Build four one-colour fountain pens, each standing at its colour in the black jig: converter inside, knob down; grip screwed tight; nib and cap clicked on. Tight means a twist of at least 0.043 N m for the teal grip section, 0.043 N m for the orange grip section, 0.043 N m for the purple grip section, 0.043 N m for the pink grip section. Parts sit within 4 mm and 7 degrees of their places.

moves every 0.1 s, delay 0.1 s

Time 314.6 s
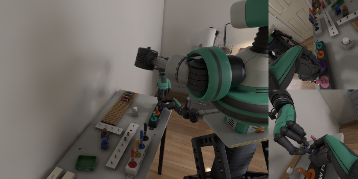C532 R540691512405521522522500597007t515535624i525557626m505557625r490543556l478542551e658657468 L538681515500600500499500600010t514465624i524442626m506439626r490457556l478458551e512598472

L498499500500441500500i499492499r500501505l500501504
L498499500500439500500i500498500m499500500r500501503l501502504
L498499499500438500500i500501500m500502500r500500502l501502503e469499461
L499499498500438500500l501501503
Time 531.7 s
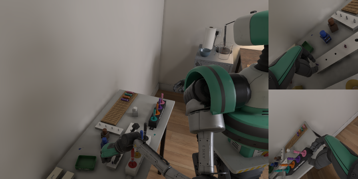C532 R569684540429529436448540576026t515526624i524568625m506567625r490540566l478539560e658630486 L473700412500600500593500464006t515468625i516439625m506456574r490459566l478460559e551642338

L500504500
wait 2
L500500500
hold
Lt500497500i500502500
L500500501t500494500i500504500
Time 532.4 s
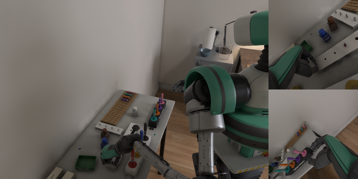C532 R569684540429529436448540576026t515526624i524568625m506567625r490540566l478539560e658630486 L473702412500600500593500464006t515468625i516439625m506456574r490459566l478460559e551643339

L501500502i500504500
Lt500494500i500504500
Lt500495500i500504500
Lt500494500i500505500
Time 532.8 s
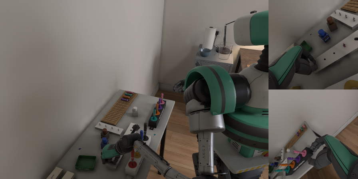C532 R569684540429529436448540576026t515526624i524568625m506567625r490540566l478539560e658630486 L473702412500600500593500464000t515462625i516443626m506456574r490459566l478460559e551643339

Lt500497499i500502499
Lt501495498i501504498m500500499r500500498l501500499
Lm500500497r500500497l501500498
hold
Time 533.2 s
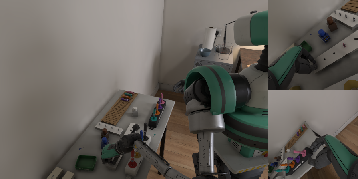C532 R569684540429529436448540576026t515526624i524568625m506567625r490540566l478539560e658630486 L473702412500600500593500464000t515461625i516444625m506456574r490459565l479460559e551643339

Li500503499m500500497r500500498l500500498
hold
hold
L500498500
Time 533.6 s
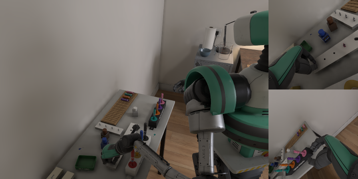C532 R569684540429529436448540576026t515526624i524568625m506567625r490540566l478539560e658630486 L473702412500600500593500464000t515460625i516444625m506456570r490459563l479460556e551643339

L500497500
L500496500
L500496500
hold
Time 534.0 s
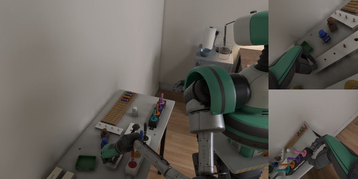C532 R569684540429529436448540576026t515526624i524568625m506567625r490540566l478539560e658630486 L473701412500600500593500464000t515460625i516444625m506456570r490459563l479460556e551643339

hold
hold
L500497500
L500494501
L503490508
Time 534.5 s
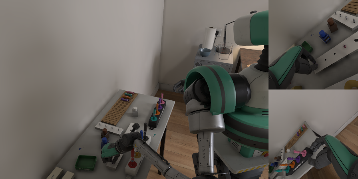C532 R569684540429529436448540576026t515526624i524568625m506567625r490540566l478539560e658630486 L473700412500600500593500464000t515460625i516444625m506456570r490459563l479460556e551643339

L507487518
L512487534e485510509
L516488546e478515516
L520489555e477523526
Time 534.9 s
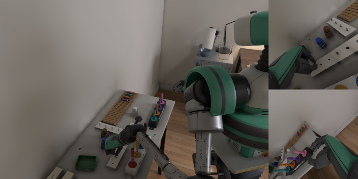C532 R569684540429529436448540576026t515526624i524568625m506567625r490540566l478539560e658630486 L477695422500600500593500464000t515460625i516444625m506456570r490459563l479460556e549645341

L521489558e478527534
L522489558
L522488557
L523488556501500500500
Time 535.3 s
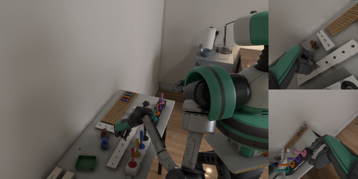C532 R569684540429529436448540576026t515526624i524568625m506567625r490540566l478539560e658630486 L487690445500600500593500465000t515460625i516444625m506456570r490459563l479460556e540655354

L523487556
L524487555
L524486554
L526486553500500501500
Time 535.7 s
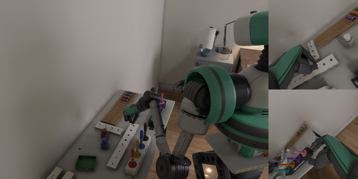C532 R569684540429529436448540576026t515526624i524568625m506567625r490540566l478539560e658630486 L497685468499600500594501465000t515460625i516444625m506456570r490459563l479460556e534663375

L527485553
L529484551501501501500
L530482549501501501500e503498552
L534482547501500501500e504495549
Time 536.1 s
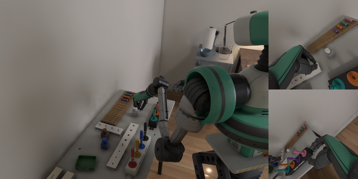C532 R569684540429529436448540576026t515526624i524568625m506567625r490540566l478539560e658630486 L509679489497600501593503464000t515460625i516444625m506456570r490459563l479460556e534666399

L537482544501500502500e505492547
L542485538502500503500e511492540
L544488532502500504500
L541494524502500503500
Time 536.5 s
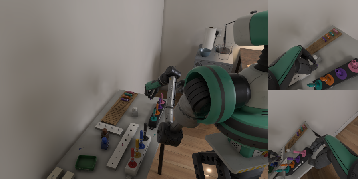C532 R569684540429529436448540576026t515526624i524568625m506567625r490540566l478539560e658630486 L526672506493600502593507465000t515460625i516444625m506456570r490459563l479460556e537663418

L535499517501500503500
L522503509
L510503504t499496499m500500499r500499499
hold
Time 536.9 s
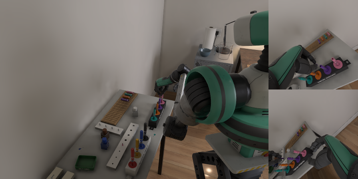C532 R569684540429529436448540576026t515526624i524568625m506567625r490540566l478539560e658630486 L538672512490599503593511465000t515460625i516444625m506456570r490459562l479460556e545662426

hold
hold
L500501500
L501503501
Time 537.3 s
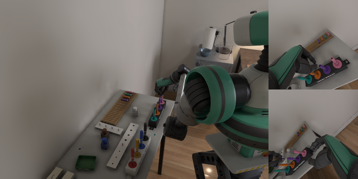C532 R569684540429529436448540576026t515526624i524568625m506567625r490540566l478539560e658630486 L538672512490599504593511465000t514460625i516444625m506456569r490459562l479460556e545662426

L501505501
L501507502
L501508501
L501508501
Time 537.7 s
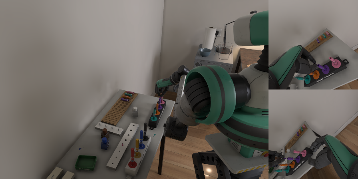C532 R569684540429529436448540576026t515526624i524568625m506567625r490540566l478539560e658630486 L539674513490599504593511465000t514460625i516444625m506456569r490459562l479460556e546662426

L500506500
L500505500
L500503500
L500502500
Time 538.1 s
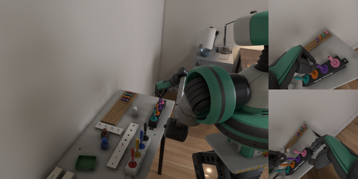C532 R569684540429529436448540576026t515526624i524568625m506567625r490540566l478539560e658630486 L539677513490599504593511465000t514460625i516444625m506456569r490459562l479460556e546662425

hold
Lt501496499
hold
hold
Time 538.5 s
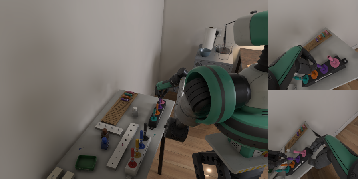C532 R569684540429529436448540576026t515526624i524568625m506567625r490540566l478539560e658630486 L539677513490599504593511465000t514460625i516444625m506456569r490459562l479460556e546662424

Lt500498499i500502499
Lt499500500i500501500
Lt500501500i500499500
Lt500502500i500498500
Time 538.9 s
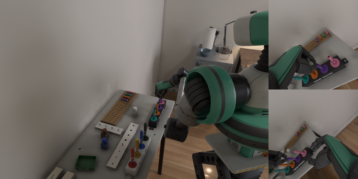C532 R569684540429529436448540576026t515526624i524568625m506567625r490540566l478539560e658630486 L539677513490599504593511465000t514461625i516443626m506456569r490459562l479460556e546662424

Lt500502500i500497500
Lt500503500i500497500
Lt500506500i499496500m500500502r500501502l500500501
Li499498500r500500502l500500502
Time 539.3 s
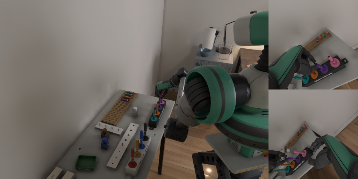C532 R569684540429529436448540576026t515526624i524568625m506567625r490540566l478539560e658630486 L539677513490599504593511465001t514464625i516440625m506456569r490459562l479460556e546662424

Lt501503500m500500502
Lm500500502r500500502l500500502
Lm500500502
L500499500
L500496500500501500500m500500501r500501501
L499491500500503500500m500501501
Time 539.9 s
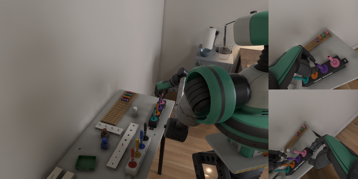C532 R569684540429529436448540576026t515526624i524568625m506567625r490540566l478539560e658630486 L539677513490599504593511465006t515468625i515439625m506456573r491459565l478461559e546662424

L497488500500507499500
L494489501498514497500
L492493502497520495500e481499493
L490496503497523494500e473497491
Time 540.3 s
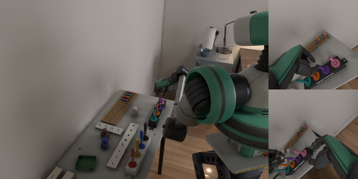C532 R569684540429529436448540576026t515526624i524568625m506567625r490540566l478539560e658630486 L538673513492600503589509455005t515468625i515439625m506457574r491460566l478461559e543662424

L491499502498521495500e476497491
L494499502499515497500
L497500501500509498500
L499499500500504499500
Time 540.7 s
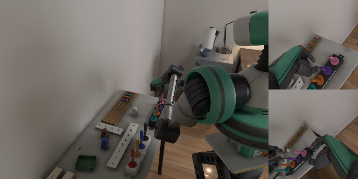C532 R569684540429529436448540576026t515526624i524568625m506567625r490540566l478539560e658630486 L534673514499600501573501432005t515468625i515439625m506457574r491460566l478461559e535661421

hold
hold
hold
Lt498515499i504517493
Lt497525500i505518493
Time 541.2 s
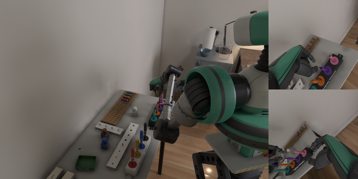C532 R569684540429529436448540576026t515526624i524568625m506567625r490540566l478539560e658630486 L534673514500600501570501429005t515468625i515439625m506457574r491460566l478461559e534661421

Lt497522499i504516492
L500500500i501509493
Li499506494
Li499505494
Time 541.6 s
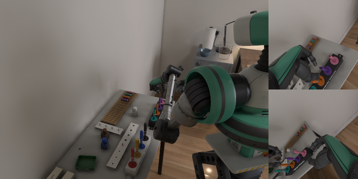C532 R569684540429529436448540576026t515526624i524568625m506567625r490540566l478539560e658630486 L534673514500600501571501429018t512491624i521459616m506457574r491460566l478461559e534661421

Li499504494
hold
Li500501497
hold
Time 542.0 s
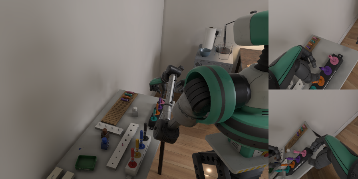C532 R569684540429529436448540576026t515526624i524568625m506567625r490540566l478539560e658630486 L534673515500600501571501429017t512492624i519465607m506457574r491460566l478461559e534661421

hold
L500503500
L500507501
L501510501500500501500
L501509500501500501500
L501508500502500502500
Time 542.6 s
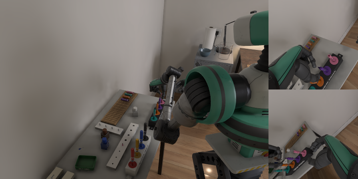C532 R569684540429529436448540576026t515526624i524568625m506567625r490540566l478539560e658630486 L534675515499600501571501429017t512492624i519465607m506457574r491460566l478461559e534661420

L500507500502500502500
L500507500503500503500
L499506499504500504500
L500507499504500504500i501498503
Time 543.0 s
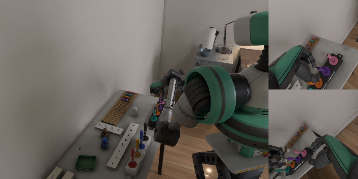C532 R569684540429529436448540576026t515526624i524568625m506567625r490540566l478539560e658630486 L534678515496600504571505429016t512492624i519466606m506457574r491460566l478461559e534662418

L500507500503500503500i501495506
L501507500501500502500i501492509
Li500489511
Li500486512
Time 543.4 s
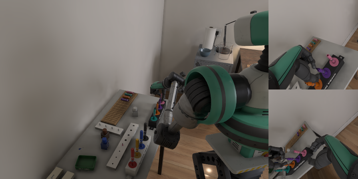C532 R569683540429529436448540576026t515526624i524568625m506567625r490540566l478539560e658630486 L534679515492599509570512430015t512493624i519468603m506457574r491460566l478461559e534663415

Li500483513
Li500483512
Li501485511
Li502488510
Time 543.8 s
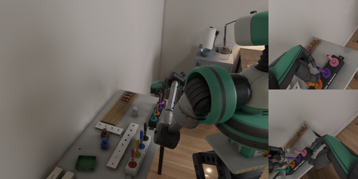C532 R569683539429529436448540576026t515526624i524568625m506567625r490540566l478539560e658630486 L534678515492599509570512430017t512492624i520463607m506457574r491460566l478461559e534663416

L499510500i502493507
Li501498505
Li500501503
Li500503502
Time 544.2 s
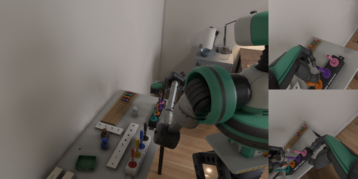C532 R569683540429529436448540576026t515526624i524568625m506567625r490540566l478539560e658630486 L534678515492599509570512430018t512492624i519462608m506457574r491460566l478461559e534663416

Li501501503
Li502496507
Li502489510
Li501484512
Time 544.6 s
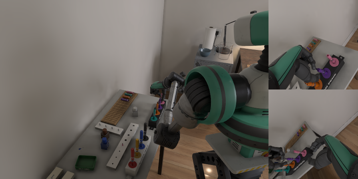C532 R569683540429529436448540576026t515526624i524568625m506567625r490540566l478539560e658630486 L534679516492599509570512430014t512492624i518471604m506457574r491460566l478461559e534663416

hold
Li500484510
Li501484509
hold
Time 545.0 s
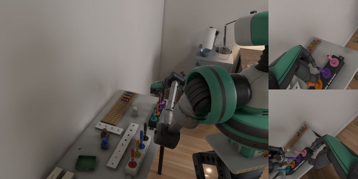C532 R569683540429529436448540576026t515526624i524568625m506567625r490540566l478539560e658630486 L534678515492599509570512430017t512492624i520464608m506457574r491460566l478461559e534663416

L499510499499500501500i502489508
L499511500500500501500i502494507
L499512500500500501500i500499505
L499512500500500501500i500503502
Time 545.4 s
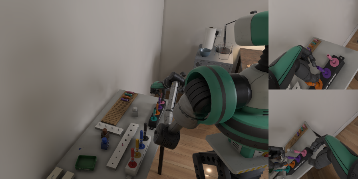C532 R569683539429529436448540576026t515526624i524568625m506567625r490540566l478539560e658630486 L534678515491599510570513430018t511492624i520462607m506457574r491460566l478461559e534663415

Li500504502
Li500500504
L500509499i501494508
Li501484514
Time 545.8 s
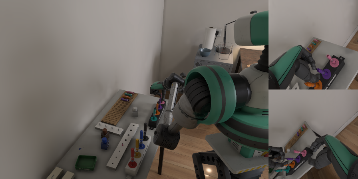C532 R569683540429529436448540576026t515526624i524568625m506567625r490540566l478539560e658630486 L534679516491599511570514430013t512492624i519472601m506457574r491460566l478461559e534663415

Li501483515
Li501483514
Li503482513
Li504482513
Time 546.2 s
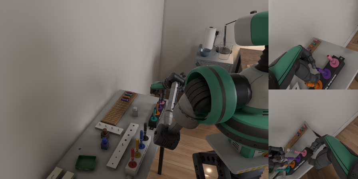C532 R569683540429529436448540576026t515526624i524568625m506567625r490540566l478539560e658630486 L534678516491599511570514430015t512492624i519467605m506457574r491460566l478461559e534663415

Li504482513
Li502484512
Li501487510
L499511499t503499501i495472518
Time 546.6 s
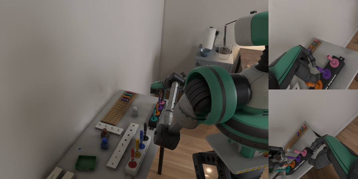C532 R569683539429529436448540576026t515526624i524568625m506567625r490540566l478539560e658630486 L534678516491599512570515430018t512492624i520462608m506457574r491460566l478461559e534663415

L499507499t503493501i495473518
L498501498t503492500i495475516
L492494497498498500500i495479512
R498502502499500499500 L482488493498495500500t500495500i496481509
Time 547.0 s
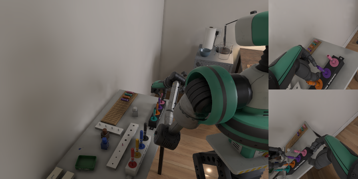C532 R570683539429529436448540576026t515526624i524568625m506567625r490540566l478539560e658630486 L535676515491599511570514430015t514487625i519458616m506457574r491460566l478461559e534663415

L469489483498492499500t500492500i497483507
L464495471498490497500t500487500e487499482
L462503460498489497500t500492499i500502499e486501470
L464508453498490497500t502481496i503517494m500500498r499500499l501500499e488502461
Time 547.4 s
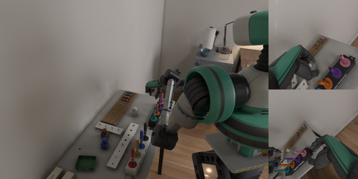C532 R569684540429529436448541575026t515526624i524568625m506567625r490540566l478539560e658630486 L524673508492599508577511437015t515478624i516439625m506457574r491460566l478461559e530663412

R501500500 L466513450498491498500t500496500i500499500m500499500r499500500l500500501
L468516448498492498500m500500501
L470518446498492498500t500502501i499494502m500500501
L472518445498493498500t501485495i502515494m500500498r500499498l501500498
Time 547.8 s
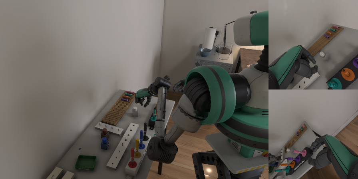C532 R569684540429529436448541575026t515526624i524568625m506567625r490540566l478539560e658630486 L509678489495600505585506447004t515468624i516443624m506456574r490460566l478461559e526663394

L474518444499493498500t500500501i500499500m499500500r501500500l501500500
L476518444499494499500t499503501i499493502m500500501r500500501
L477518444498494499500t499506502
L478518444498494499500e515481451
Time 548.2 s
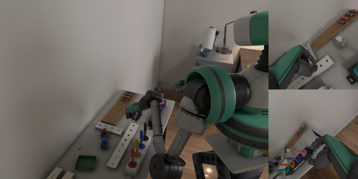C532 R569684540429529436448541575026t515526624i524568625m506567625r490540566l478539560e658630486 L498685466498600503590503456001t515465624i516443624m506456574r490460566l479461559e528660370

L479519446499494499500e518479455
L483517452499495499500
L488512465499497499500
L493507479499498500500
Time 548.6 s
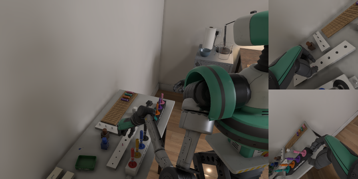C532 R569684540429529436448541575026t515526624i524568625m506567625r490540566l478539560e658630486 L488693444500600501593501463005t515468624i516439625m506456575r490460566l479461560e535652351

L497503491
hold
hold
L498502502
